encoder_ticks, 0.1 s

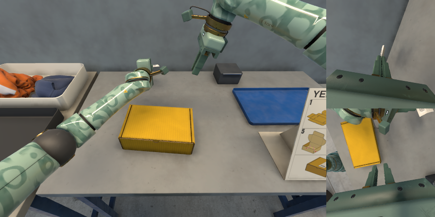R joints 103 23 -81 67 137 -111 -4, 584 -106 254, 2 26 -97, 100 -8 0, 18. L joints 62 8 -53 66 5 -49 -15, 753 60 159, 95 -13 -28, -29 -7 -95, 0. Torso joints 337. Base. Head 0 46. Camera 147 3 515, 70 0 -72, 0 -100 0
3218,2314,1125,2814,3604,786,2004,18,2749,2139,1450,2800,2101,1485,1874,0,337,0,0,2048,2047,2569

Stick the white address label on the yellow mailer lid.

3216,2316,1127,2812,3604,786,2000,18,2750,2135,1450,2794,2098,1485,1874,0,337,-2,10,2054,2047,2569
